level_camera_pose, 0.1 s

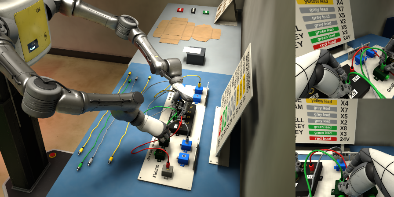R 74 861 975, 34 85 40, 82 -6 -56, 0, tips 17 38 134, 17 62 135, 7 48 72, -11 45 64. L 139 861 1106, -29 84 -45, -82 1 57, 1, tips 16 -37 134, 18 -61 136, 7 -47 71, -11 -44 64. Base. Camera 926, 0 57 82, 100 -1 0
R518715494534585540582494444000t500500500i500500500m500500500r500500500 L535715526471584455418501557001t500500500i500500500m500500500r500500500 B500500500

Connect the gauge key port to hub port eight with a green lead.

R518715493534585540582494444012t499492500i499509500m500500507r500498507 L535714526471584455418502557012t499506500i498490500m500500509r500501506
